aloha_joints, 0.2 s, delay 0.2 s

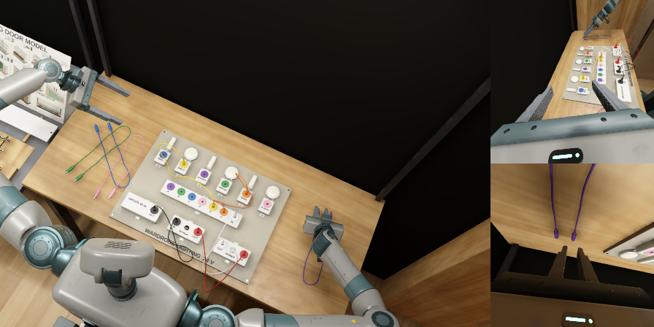R joints 91 69 -122 112 27 -32 -108, 655 -402 56, 69 14 -71, -21 98 0, 25. L joints 112 76 -116 99 144 -55 -69, 590 354 278, 25 -77 -59, -95 -31 0, 99. Torso joints 758. Base. Camera -93 -246 1751, 42 9 -90, 42 -90 11
[1.956, 1.324, -2.024, 1.732, 2.505, -0.960, -1.202, 0.77, 1.590, 1.204, -2.135, 1.962, 0.470, -0.554, -1.888, 0.20, 0.758, 0.000, 0.000, 0.000]

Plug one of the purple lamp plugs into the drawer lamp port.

[1.956, 1.325, -2.024, 1.733, 2.505, -0.960, -1.202, 0.77, 1.470, 1.176, -2.093, 1.905, 0.350, -0.518, -1.806, 0.20, 0.758, 0.000, 0.000, 0.000]
